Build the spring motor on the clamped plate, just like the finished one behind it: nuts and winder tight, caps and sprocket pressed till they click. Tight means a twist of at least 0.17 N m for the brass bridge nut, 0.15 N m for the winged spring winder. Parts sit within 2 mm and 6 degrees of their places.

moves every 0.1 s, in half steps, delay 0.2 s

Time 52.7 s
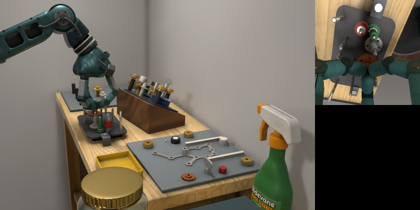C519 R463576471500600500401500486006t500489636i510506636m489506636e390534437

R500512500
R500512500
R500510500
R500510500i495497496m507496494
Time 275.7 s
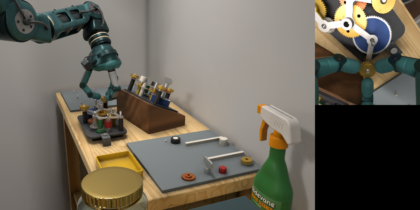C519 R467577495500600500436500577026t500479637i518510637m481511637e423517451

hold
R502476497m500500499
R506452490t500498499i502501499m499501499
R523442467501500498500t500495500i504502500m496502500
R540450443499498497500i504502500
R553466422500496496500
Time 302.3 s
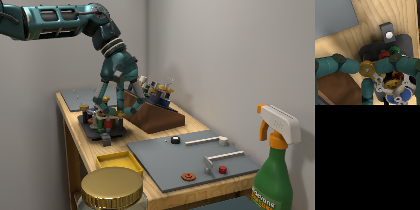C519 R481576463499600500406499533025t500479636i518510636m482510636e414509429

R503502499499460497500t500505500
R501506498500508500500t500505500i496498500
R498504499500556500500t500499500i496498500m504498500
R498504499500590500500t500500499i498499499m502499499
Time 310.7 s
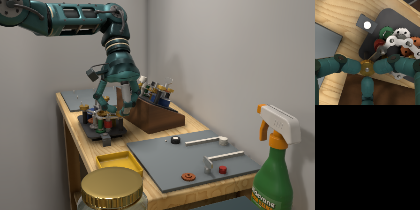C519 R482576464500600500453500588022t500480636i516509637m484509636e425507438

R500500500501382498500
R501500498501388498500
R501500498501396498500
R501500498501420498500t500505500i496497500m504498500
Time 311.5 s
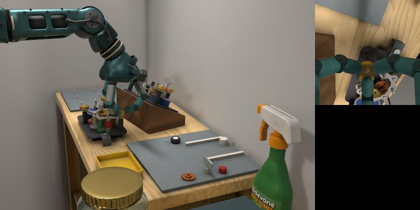C519 R482577463500600500402500480019t500482636i516509637m484509636e409510425

R498504499500606500500t500502498i495497496m504497497
R500504500497614501500
R502504501497618501500i496498497
R502504501498620499500m505497497
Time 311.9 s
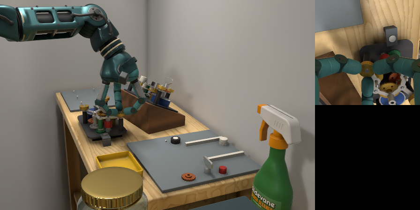C519 R481577463500600501408499539019t500482636i515509636m484509636e413509428

R502502501498622499500t500504499i495497497
R501502498497614501500t500503499i496497498
R501500498497574501500t500501499i499499499m502499499
R501498498497524501500t500499500i501500500m499500500
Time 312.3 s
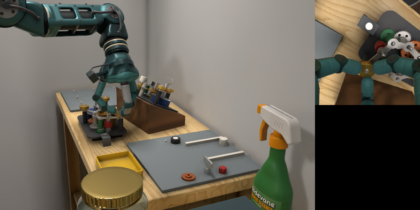C519 R481577463501600501467499594019t500482636i515509636m484509636e424507437

R501498498500460500500t500498500i501501500m499501500
R501498498500412500500t500497500i502501500m498501500
R498498499500388500500t500499500m498501500
R498498499500384500500
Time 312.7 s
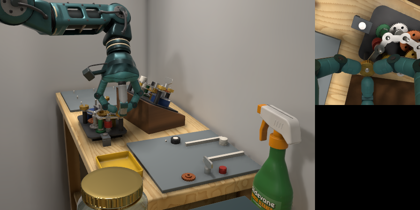C519 R482577464500600501468499595021t500480636i516509636m484509636e427507439

R498500499500382500500i502501500m499501500
R501502498500384500500t500499500
R501500498501390498500
R500500500501398498500t500500501i500500501
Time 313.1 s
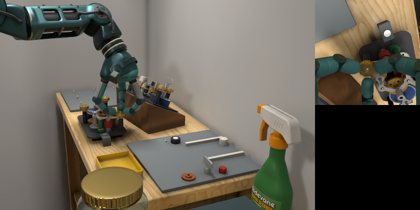C519 R481576463499600500409499540024t500480636i517510636m482510636e416509431

R500500500501426498500t500505501i496498500m504498500
R501504498501464498500
R501506498500514500500t500505500i495497500m504498500
R498504499500562500500t500499500i496497500m504498500
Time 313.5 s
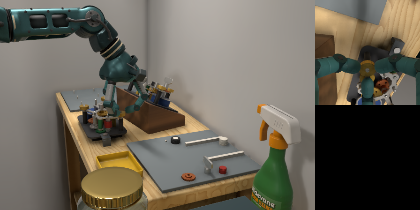C519 R481576463500600500402500480022t500481637i517510637m483510636e409510425

R498504499500592500500t500501499i497498498m502499498
R498506499500608500500t500503498i495497497m504497497
R500506500500616500500i496498497
R500504500497620501500
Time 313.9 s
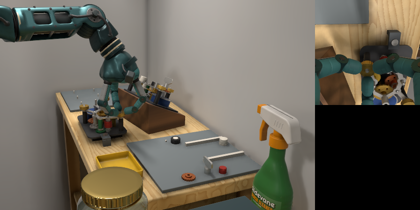C519 R481577463500600501403500523019t500482636i515509637m485509637e411510427

R500504500497622501500
R500504500497620501500
R500504500499606502500
R501502498497564501500
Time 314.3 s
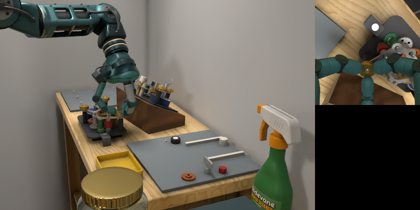C519 R481577463500600501452500588019t500482636i515509636m485509636e422508435

R501502498497526501500
hold
hold
R500500500t500502499i497498498m503498498
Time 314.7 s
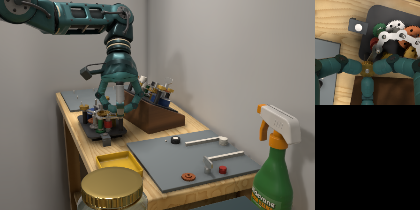C519 R482577463500600500488500599019t500482636i515509636m485509636e429506441

R500498500500494500500t500501500i499500500m501499500
R500498500500454500500t500499500i501500500m499500500
R500500500500412500500t500498500i502501500m498501500
R498500499500388500500t500497500i502501500m497502500
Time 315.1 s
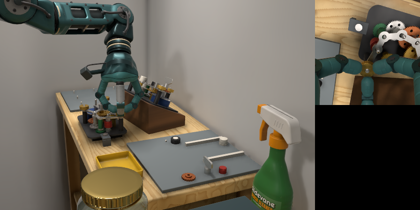C519 R482577463500600500484500599019t500482636i515509637m485509636e429506441

R498500499501384498500i502501500
R499500497501382498500i502501500
R501500498501384498500
R501500498501390498500
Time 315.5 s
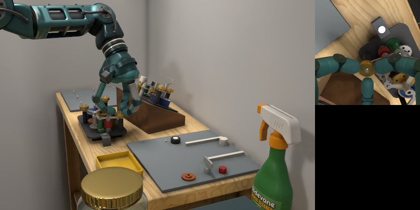C519 R481577464499600500419499559024t500479636i517510637m482510636e419509433

R500500500500398500500t500501500i499500500
R500500500501426498500t500505500i496497500m504497500
R503502499501464498500
R501506498500514500500t500505500i496497500
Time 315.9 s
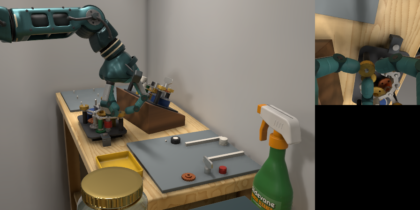C519 R481576463499600500401499487025t500480636i518510637m482510636e410510426

R498506499500562500500t500499500i499500500m504497500
R498506499500592500500t500501499i497498498m503498498
R498506499500608500500t500502497i495497496m505497496
R501506498497616501500t500503498i495497497m504498497
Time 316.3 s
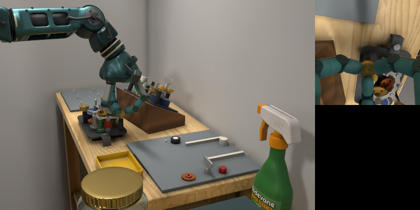C519 R482577463500600501400500506019t500482637i516509637m485509637e410510426

R501504498497620501500
R501504498497620501500
R498504499498622499500
R498502499498608499500t500502499i497498498m503498498
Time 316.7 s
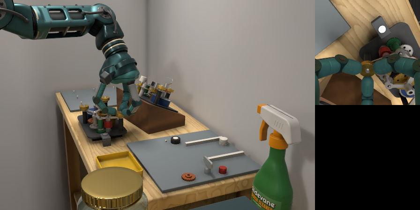C519 R482577464500600501434500575019t500482636i516509636m485509636e419509433

R499500497499564502500t500501500i499499500m501500500
R498498499499510502500t500499500i501500500m499500500
R498498499497450501500t500498500i501501500m498501500
R498498499498406499500t500497500i502501500
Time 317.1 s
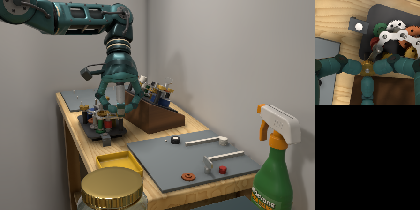C519 R482577463500600501487499599019t500482636i516509636m485509636e428506440

R499498497500388500500i502501500m498501500
R499500497500384500500m498501500
R501500498500382500500m498501500
R500500500501384498500
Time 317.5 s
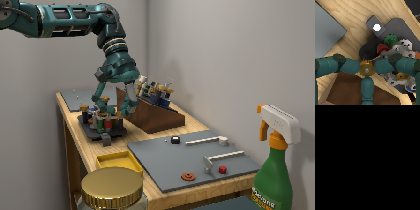C519 R481577463499600500430500571024t500479636i517510636m483510636e421508435

R500500500501392498500
R500500500501402498500t500502500i499499500m501499500
R501502498501434498500t500505500i496498500m504498500
R501504498
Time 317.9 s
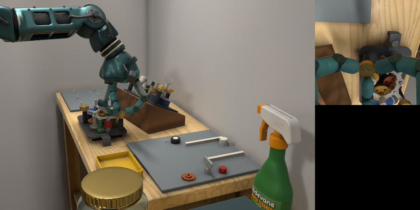C519 R481577463499600500400499500025t500479636i518510636m482511636e411510427

R500504500500524500500t500504500i496498500m504498500
R500504500500568500500t500498500i499500500m502499500
R498504499500596500500t500501499i497498498m503498498
R500504500500610500500t500502498i495497497m504498497
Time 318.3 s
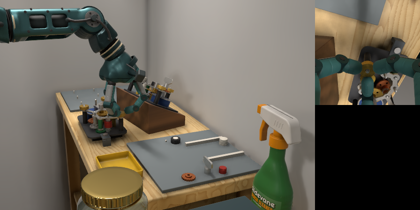C519 R482577463500600500400500492019t500482636i516509637m485509637e409510425

R501504498499618502500
R501504498497620501500
R501504498497620501500
R501502498497620501500i496497498
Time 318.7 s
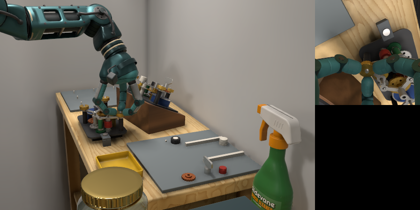C519 R481577463500600501423499564019t500481636i515509636m485509636e416509431

R501502498497600501500t500502500i498499499m502499499
R501498498497556501500t500501500i499500500m501500500
R501498498500500500500t500499500i501500500m499500500
R500498500500440500500t500498500i501501500m499501500
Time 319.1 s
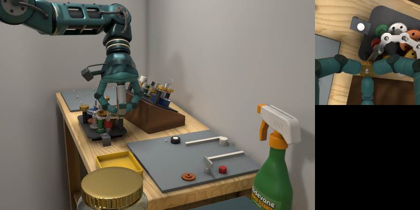C519 R482577463500600500485500599020t500481636i515509636m484509636e428506440

R498500499500400500500t500497500i502501500m498501500
R499500497500384500500t500498500i502501500m498501500
R499500497500384500500i502501500m498501500
R500498500501384498500
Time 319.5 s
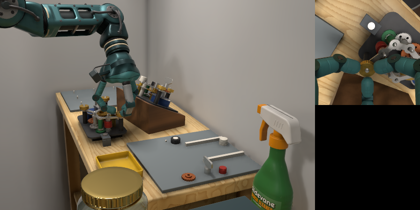C519 R481577463499600500443499582023t500479636i517510636m483510636e423508437

R500500500501386498500
R501500498501394498500
R501500498501406498500t500503500i498499500m502499500
R501502498501440498500t500505500i496498500m504498500
